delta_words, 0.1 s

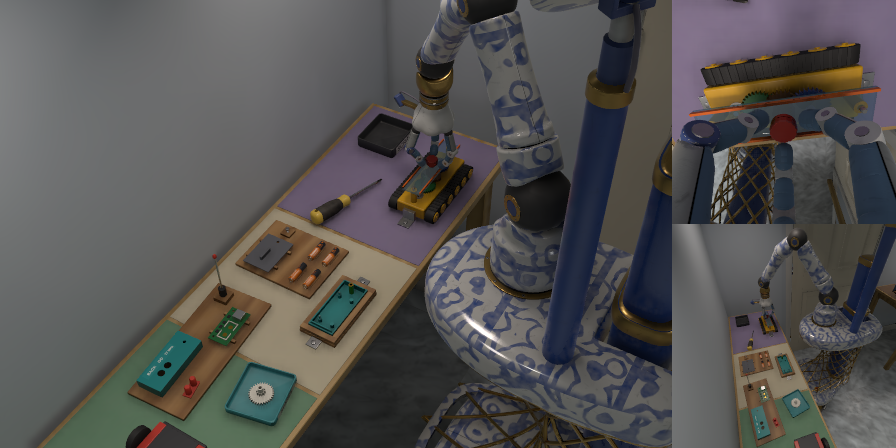R 137 1239 1439, 0 100 -1, 95 0 32, 31, tips 0 -24 147, 21 12 147, -20 12 147. Base. Camera 2102, -4 70 71, 100 6 0

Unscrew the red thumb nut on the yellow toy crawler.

R down 1 cw 31 close 1i500501500m500500500 B500500500
